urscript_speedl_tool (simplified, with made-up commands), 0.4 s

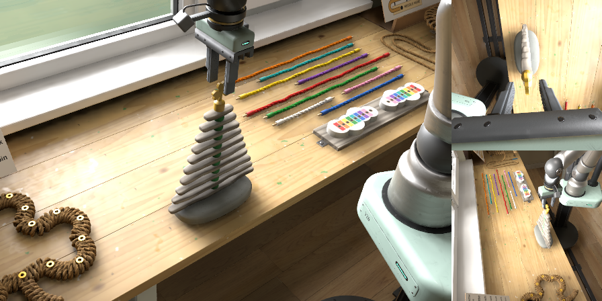R 26 530 821, 0 100 0, -64 0 77, 40. Base. Camera 1617, 4 65 76, 100 -7 0

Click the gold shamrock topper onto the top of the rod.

speedl(in_tool([-0.012, -0.058, -0.145, 0.00, 0.00, 0.00]), a=5)
rq_move(163)
set_base([0.000, 0.000, 0.000])
